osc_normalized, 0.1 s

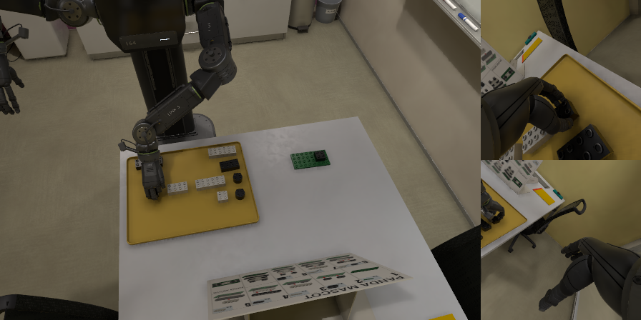R 408 -353 1057, 0 0 -100, 100 0 0, 81, tips 13 -10 103, 18 89 104, 3 90 105, -11 90 102, -24 88 86. L 597 -57 773, 0 0 -100, -100 3 0, 27, tips 13 -20 104, 20 -59 106, 5 -59 105, -9 -34 54, -18 -33 49. Base. Camera 1183 98 1709, -57 12 -81, 20 98 1

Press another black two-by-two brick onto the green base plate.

[0.000, 0.000, 0.000, 0.000, 0.000, 0.000, -1.00, 0.000, 0.000, 0.000, 0.000, 0.000, 0.000, 0.000, 0.000, 0.000, 0.000, 0.000, 0.000, 0.000, 0.000, 0.000, -0.002, 0.007, 0.060, 0.000, 0.000, 0.000, 0.71, 0.000, 0.000, 0.000, 0.000, 0.000, 0.000, 0.001, 0.008, -0.001, 0.000, 0.000, 0.000, 0.000, 0.000, 0.000, 0.000, 0.000, 0.000]
